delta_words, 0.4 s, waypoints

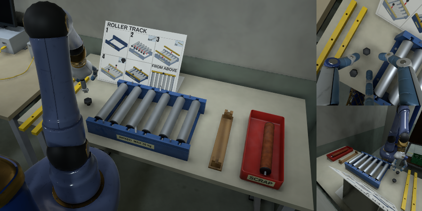R -294 692 953, -4 91 40, 94 17 -29, 52, tips 0 -34 146, 29 17 147, -29 17 147. Base. Camera 841, 1 65 76, 100 -2 0

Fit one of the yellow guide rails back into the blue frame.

R left 89 down 28 away 23 tipnear 11 ccw 1 tipleft 1 open 1t500500500i501500500m500500500 B500500500
